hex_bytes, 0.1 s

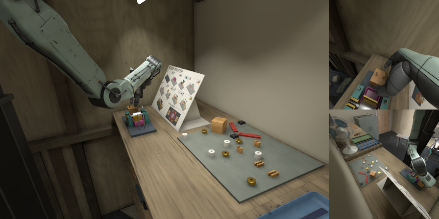R -201 346 1022, -30 93 -21, -39 8 92, 46, tips 19 11 148, 20 101 150, 8 52 89, -13 49 79. Base. Camera 1277, -2 37 93, 100 7 0

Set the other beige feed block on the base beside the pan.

8257527A17E27FE84398B800800800800800800800800800800800800800800800
